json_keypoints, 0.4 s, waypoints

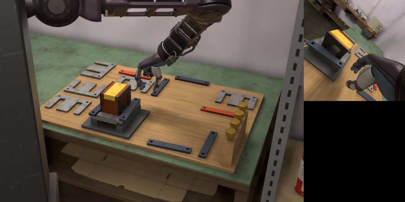R 336 -391 92, 0 0 -100, 55 84 0, 28, tips 12 19 105, 20 60 105, 6 60 106, -8 34 56, -18 32 50. Base. Camera -756 -202 700, 85 -15 -51, -17 -98 1
{"arm": {"points": [335.4, -391.1, 211.5, 322.5, -411.1, 91.5, 348.7, -370.9, 91.6], "thumb": [12.3, 18.9, 104.6], "index": [19.9, 59.5, 105.4], "middle": [5.6, 59.6, 105.7], "ring": [-8.0, 33.7, 55.7], "little": [-17.7, 32.4, 50.0]}, "base": [0.0, 0.0, 0.000]}

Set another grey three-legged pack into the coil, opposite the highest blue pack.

{"arm": {"points": [352.7, -388.4, 208.0, 335.3, -415.4, 87.9, 370.6, -361.2, 88.0], "thumb": [12.3, 9.9, 104.6], "index": [19.9, 68.5, 105.4], "middle": [5.6, 68.6, 105.7], "ring": [-8.0, 33.7, 55.8], "little": [-17.6, 32.6, 49.8]}, "base": [-0.1, 0.0, 0.000]}
